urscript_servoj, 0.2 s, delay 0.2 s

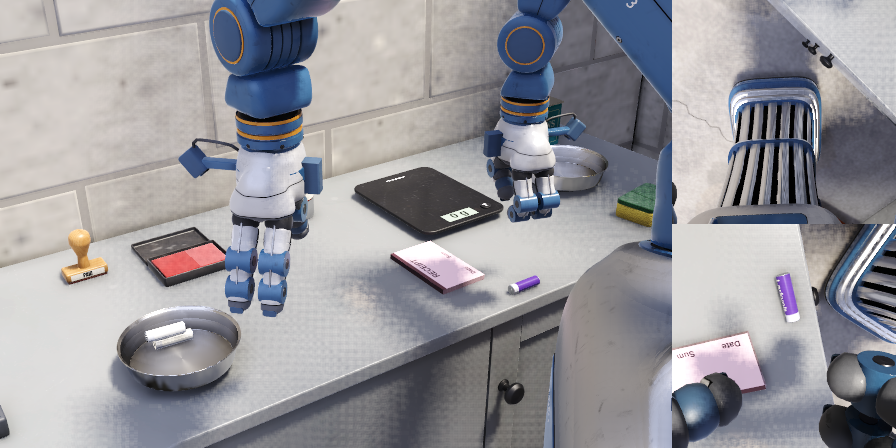R joints 51 19 -2 133 -46 16 -127, 225 -429 142, 1 -1 -100, -47 88 -1, 38, tips 0 -32 108, 15 29 110, -15 29 110. L joints -39 48 -12 97 -11 46 129, 443 -63 236, 0 0 -100, 0 -100 0, 115, tips 0 72 116, 15 -71 117, -15 -71 117. Torso joints 266. Camera 223 616 625, 21 -87 -45, -98 -22 -2
servoj([0.8823, 0.3268, -0.0360, 2.3287, -0.8026, 0.2769, -2.2204]) # right
rq_move(171) # right
set_thumb([0.000, -0.032, 0.108]) # right
set_index([0.015, 0.029, 0.110]) # right
set_middle([-0.015, 0.029, 0.110]) # right
servoj([-0.6844, 0.8443, -0.2157, 1.6873, -0.1942, 0.8099, 2.2441]) # left
rq_move(0) # left
set_thumb([0.000, 0.072, 0.116]) # left
set_index([0.015, -0.071, 0.117]) # left
set_middle([-0.015, -0.071, 0.117]) # left
set_torso([0.266])

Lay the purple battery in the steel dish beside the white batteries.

servoj([0.8799, 0.4399, -0.1215, 2.3030, -0.9830, 0.1681, -2.2944]) # right
rq_move(196) # right
set_thumb([0.000, -0.024, 0.106]) # right
set_index([0.015, 0.022, 0.108]) # right
set_middle([-0.015, 0.022, 0.108]) # right
